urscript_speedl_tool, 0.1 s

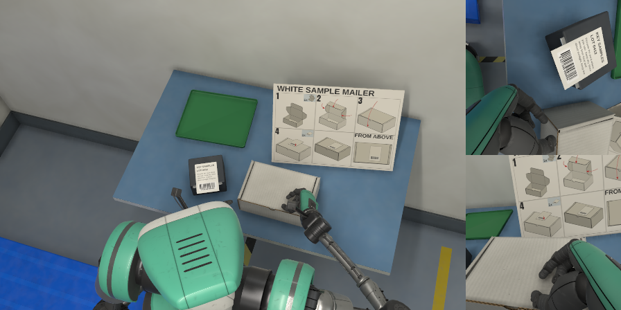R 19 1620 788, -61 72 32, 46 0 89, 9, tips 15 29 124, 15 64 125, 7 43 74, -10 40 66, -21 39 60. L -177 1613 784, 82 28 50, 42 -89 -20, 9, tips 15 -30 124, 15 -65 126, 7 -43 74, -10 -40 66, -21 -39 59. Base. Camera 1716, -8 85 51, 100 10 0

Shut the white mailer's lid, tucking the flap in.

speedl(in_tool([0.000, 0.000, 0.000, 0.00, 0.00, 0.00]), a=5) # right
rq_move(230) # right
set_thumb([0.000, 0.000, 0.000]) # right
set_index([0.000, 0.000, 0.000]) # right
set_middle([0.000, 0.000, 0.000]) # right
set_ring([0.000, 0.000, 0.000]) # right
set_little([0.000, 0.000, 0.000]) # right
speedl(in_tool([0.033, -0.041, -0.036, -0.10, 0.28, -0.63]), a=5) # left
rq_move(230) # left
set_thumb([0.000, 0.000, 0.000]) # left
set_index([0.000, 0.000, 0.000]) # left
set_middle([0.000, 0.000, 0.000]) # left
set_ring([0.000, 0.000, 0.000]) # left
set_little([0.000, 0.000, 0.000]) # left
set_base([0.000, 0.000, 0.00])
